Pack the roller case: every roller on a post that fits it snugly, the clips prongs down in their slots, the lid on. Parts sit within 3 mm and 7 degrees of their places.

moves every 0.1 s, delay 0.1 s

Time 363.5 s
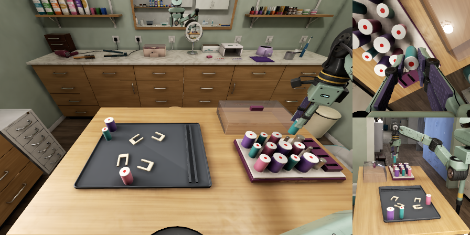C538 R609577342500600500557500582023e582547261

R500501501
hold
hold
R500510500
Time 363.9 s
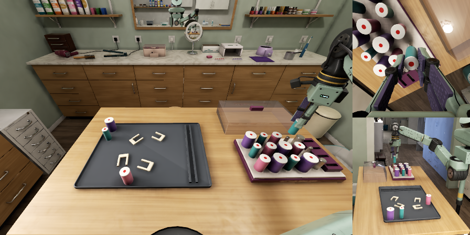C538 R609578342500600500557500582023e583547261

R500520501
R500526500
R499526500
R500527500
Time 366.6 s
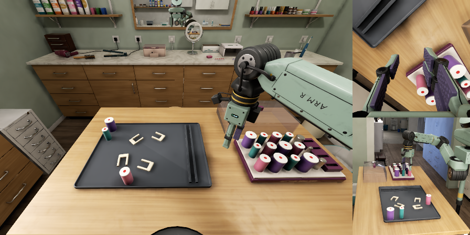C538 R541584326501600501563499578044e582543249

R437501486499503501500e495497532
R437501486500503501500e490491533
R436501486500503501500e487491538
R436501485e484497549
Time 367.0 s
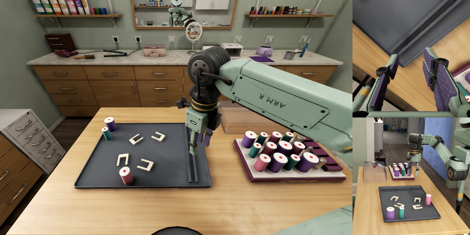C538 R514584320501600500566499575044e579540261

R435501485499502502500e480502558
R436502486e473503562
R438501486500501501500e466504563
R436503485500501501500e456506565
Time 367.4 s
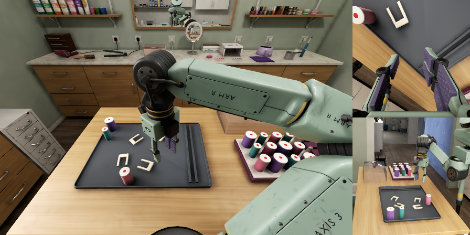C538 R487585314501600500569500573044e570539284

R439505486500501501500e452502555
R454509490e460507542
R468512493e472509530
R483509496e486507516
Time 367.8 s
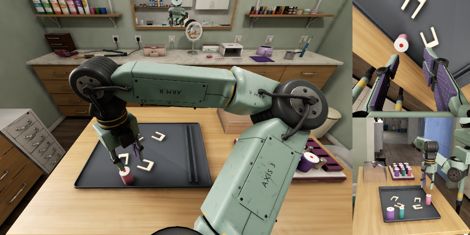C538 R463586308501600500569499572044e552539307

hold
R500500500
hold
R500502501
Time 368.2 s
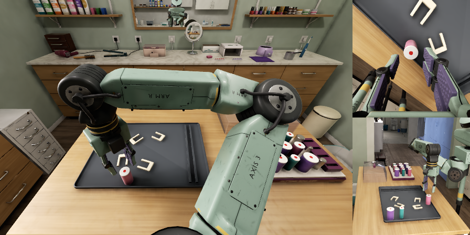C538 R458589307500600500569500572044e548541311

R500512500
R500522500
R500524500500501500500
R500521500
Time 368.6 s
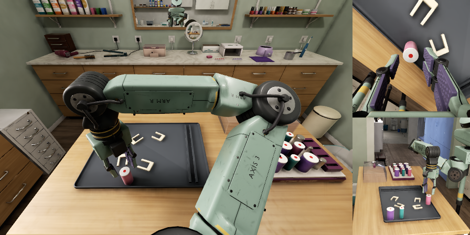C538 R458594307500600500569500572044e548543312

R500513499
R500507500500500500479
hold
R500502500
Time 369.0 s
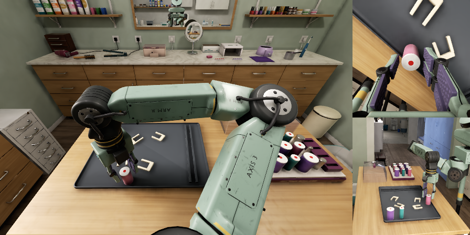C538 R458600307500600500570500571044e548545312

hold
hold
hold
hold
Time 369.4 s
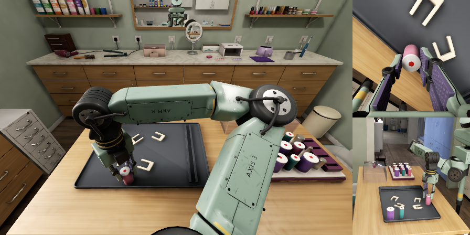C538 R458601307500600500570500571030e548545312

hold
R500486500500500500490
R501470500
R503453500
R509446501
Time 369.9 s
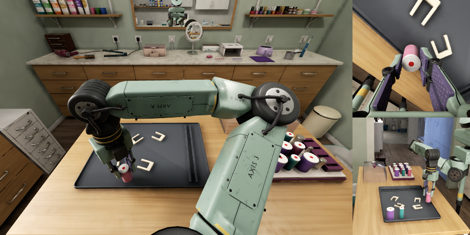C538 R459594307500600500570500571030e548543311

R529455502e520498483
R551473502e538516476
R564488504e549523465
R566497504e551510445
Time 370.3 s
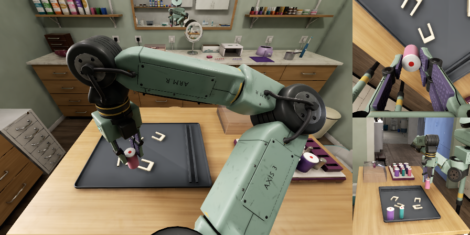C538 R471577308499600500570500571030e557542304

R566500503e547502432
R567500503e540498423
R567500503e530500425
R567500504e521497424
